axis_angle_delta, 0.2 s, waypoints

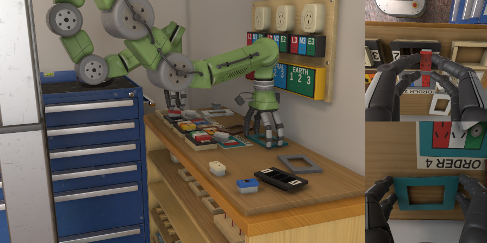R 555 -101 29, 0 0 -100, -5 100 0, 111, tips 18 -64 148, 18 64 147, -18 63 147, -18 -64 147. L 381 231 79, 0 0 -100, 0 100 0, 16, tips 18 16 146, 18 -16 147, -18 -17 146, -18 16 147. Base. Camera -22 -1155 391, 29 92 -25, 95 -30 -2

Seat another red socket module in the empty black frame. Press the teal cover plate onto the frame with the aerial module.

right position: 0.0 0.0 0.0; rotation: -0.04 -0.65 -0.76 0.4; gripper: 9.7; thumb: 0.0 0.8 0.1; index: 0.0 -1.5 0.2; middle: 0.0 -1.5 0.3; ring: 0.0 1.6 0.3
left position: 1.1 0.0 0.0; rotation: 0.93 0.35 -0.08 0.7; gripper: 0.2; thumb: 0.0 -0.8 0.0; index: 0.0 0.8 0.0; middle: 0.0 0.6 0.0; ring: 0.0 -0.8 0.0
base: 0.0 0.0 0.0
